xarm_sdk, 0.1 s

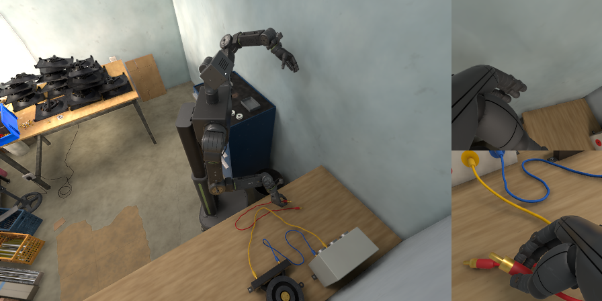R 458 -243 63, 71 16 -69, -9 -95 -31, 10, tips 12 26 105, 20 49 105, 6 49 105, -9 36 47, -18 35 43. L 444 228 671, 20 -82 -54, -83 -43 36, 81, tips 13 10 103, 18 -89 104, 3 -89 105, -11 -90 102, -24 -88 86. Base. Camera 250 -856 1296, -12 63 -77, 99 9 -8
right.set_servo_cartesian([458.2, -243.5, 63.4, -155.5, -41.0, -22.2])
right.set_gripper_position(106)
right.move_thumb(12.4, 26.3, 104.8)
right.move_index(20.1, 48.9, 105.1)
right.move_middle(6.4, 49.0, 105.4)
right.move_ring(-8.6, 35.7, 46.9)
right.move_little(-18.3, 35.1, 43.2)
left.set_servo_cartesian([443.7, 227.5, 670.7, 146.4, -50.0, -35.5])
left.set_gripper_position(850)
left.move_thumb(12.7, 10.3, 103.3)
left.move_index(17.8, -89.0, 104.3)
left.move_middle(3.3, -89.5, 105.3)
left.move_ring(-10.6, -90.1, 102.1)
left.move_little(-23.6, -87.9, 85.7)
base.move(0.0, 0.0, 0.0)

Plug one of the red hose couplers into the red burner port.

right.set_servo_cartesian([437.5, -270.2, 74.6, -146.5, -38.5, -38.1])
right.set_gripper_position(0)
right.move_thumb(14.4, 49.4, 95.6)
right.move_index(18.0, 38.7, 101.1)
right.move_middle(4.3, 37.6, 99.6)
right.move_ring(-8.7, 36.0, 46.5)
right.move_little(-18.0, 35.1, 43.2)
left.set_servo_cartesian([443.9, 227.5, 670.6, 146.5, -50.0, -35.5])
base.move(0.1, -0.1, 0.0)
